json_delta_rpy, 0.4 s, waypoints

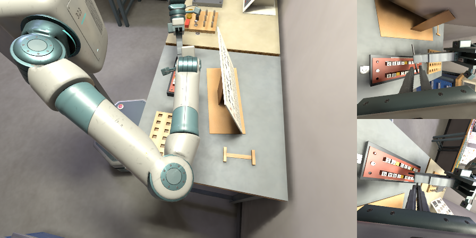R 467 2 918, 9 75 -65, 0 65 76, 4. L 426 7 911, 0 -71 -70, 0 -70 71, 17. Base. Camera 416 -599 1540, -2 45 -89, 100 -5 -5

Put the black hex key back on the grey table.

{"right": {"position": {"x": -0.1, "y": -7.9, "z": 24.1}, "rotation": {"roll": -1.6, "pitch": 1.8, "yaw": -1.8}, "grip": 0.00}, "left": {"position": {"x": 0.3, "y": 36.5, "z": 36.4}, "rotation": {"roll": 0.0, "pitch": 0.1, "yaw": 0.0}, "grip": 0.44}, "base": {"forward": 0.0, "left": 0.1, "turn_left": 0.0}}
